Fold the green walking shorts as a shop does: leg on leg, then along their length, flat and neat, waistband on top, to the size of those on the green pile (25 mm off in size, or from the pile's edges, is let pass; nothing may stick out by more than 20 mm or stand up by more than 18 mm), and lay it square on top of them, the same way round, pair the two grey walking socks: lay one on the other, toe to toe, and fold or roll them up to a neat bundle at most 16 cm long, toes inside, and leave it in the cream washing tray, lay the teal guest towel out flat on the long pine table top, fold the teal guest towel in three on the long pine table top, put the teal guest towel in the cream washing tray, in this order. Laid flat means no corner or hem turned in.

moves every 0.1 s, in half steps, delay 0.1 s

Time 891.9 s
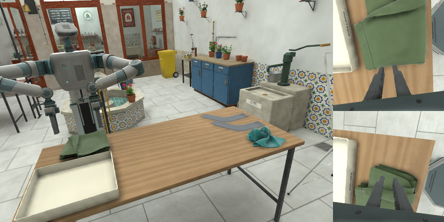C522 R309643531509597476466526590024e230542525 L378643546506599484465517592024e442557603

hold
R522508522506500503540 L494510522504500500526
R545518540514500505540e565508490 L489522539508500503500
R565526556519500508540 L485532555512500505500
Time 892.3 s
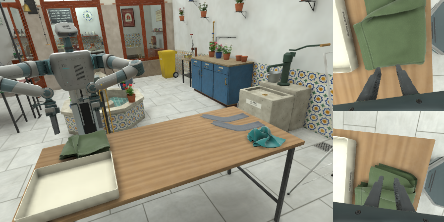C522 R311644532509597477465525591045e231542525 L377644547506599485465516592050e442557603

R573530561521500508516 L487534559514500505500
R575530563521500508500 L487534561516500505500
R573530563521500508500 L482532563516500505500
R573528563521500508500 L482532563516500505500
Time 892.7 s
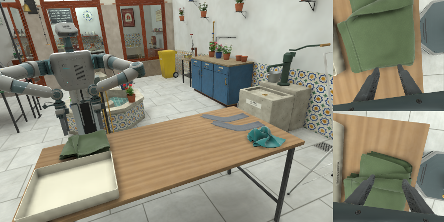C522 R322649541504599488465512593076e245545523 L375650556503600492465509593050e443561605

R569530560521500508500e590532504 L483534559514500505500e501520506
R556536549 L488538545510500505500
R543542534 L492540527506500503500
R528548521504500500500 L495544514
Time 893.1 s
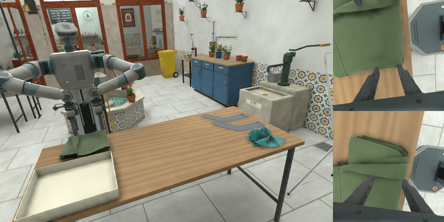C522 R332653549500600498464502593076e260550523 L373655564501600499464502593050e443565606

R521546514 L495542506
R513534509 L496530504
L498516502
hold
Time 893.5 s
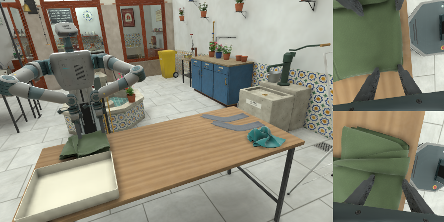C522 R336661551499600500464500593076e265556524 L373662565500600500464500593050e442569606

hold
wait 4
L500500500
hold
hold
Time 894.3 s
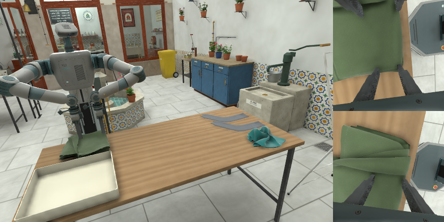C522 R337662552500600500464500593076e266557524 L373662565500600500464500593050e442569606

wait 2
R498506500 L498504502
R498512500 L498512502
R498518502 L498518502
R498520502 L498520502
